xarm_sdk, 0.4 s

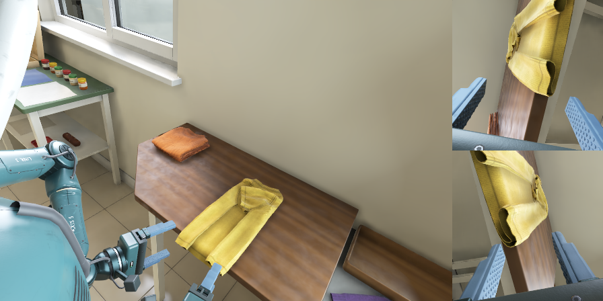R 369 -90 41, 95 23 -20, 21 -2 98, 56. L 376 71 29, 96 -21 -20, -20 1 -98, 93. Base. Camera 97 -248 614, 70 44 -56, 60 -79 12
right.set_servo_cartesian([369.1, -90.1, 40.7, 101.6, -4.0, 102.8])
right.set_gripper_position(434)
left.set_servo_cartesian([376.3, 70.5, 28.6, -101.4, -2.1, -102.0])
left.set_gripper_position(721)
base.move(0.0, 0.0, 0.0)

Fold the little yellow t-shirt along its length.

right.set_servo_cartesian([377.1, -78.1, 15.9, 96.3, -2.5, 100.3])
left.set_servo_cartesian([380.1, 59.8, 7.4, -96.1, -0.7, -99.5])
left.set_gripper_position(675)
base.move(0.2, 0.0, 0.0)
